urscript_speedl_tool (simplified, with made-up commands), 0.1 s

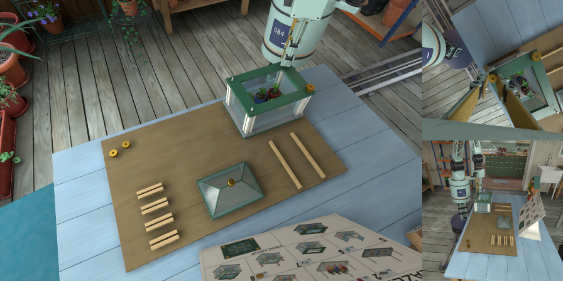R 262 501 629, 0 100 0, -21 0 -98, 24. Base. Camera 680, -1 86 50, 100 1 0

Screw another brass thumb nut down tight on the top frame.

speedl(in_tool([0.002, 0.002, -0.004, 0.03, -0.01, 1.51]), a=5)
rq_move(227)
set_base([0.000, 0.000, 0.00])
